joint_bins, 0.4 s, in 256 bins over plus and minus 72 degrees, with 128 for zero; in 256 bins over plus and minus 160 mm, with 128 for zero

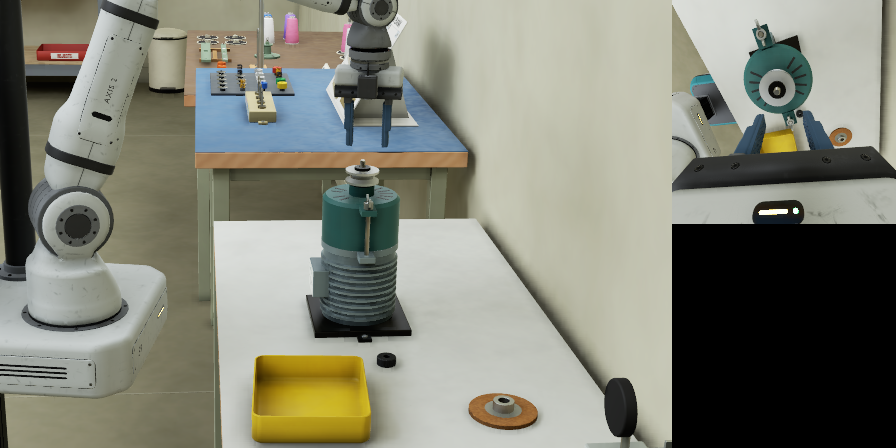R joints -27 14 93 0 73 -61, 505 223 1060, 1 -1 -100, 100 -3 1, 49. Torso joints 407. Base. Camera 558 -1609 1531, -5 95 -32, 100 6 3

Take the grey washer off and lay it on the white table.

124 132 134 128 118 134 112 128 128 128 128
